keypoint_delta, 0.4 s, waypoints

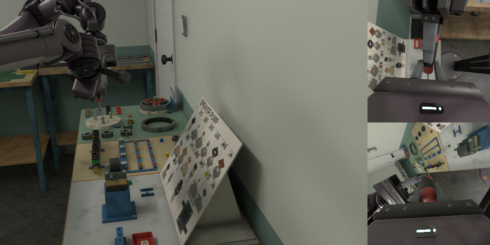R -234 277 1055, -10 59 80, -21 77 -60, 29. L -235 288 1082, 7 85 -53, -99 1 -12, 28. Base. Camera 646, -1 33 94, 100 3 0

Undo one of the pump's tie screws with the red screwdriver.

R500500500494520484507476519 L500500500473500496525500502
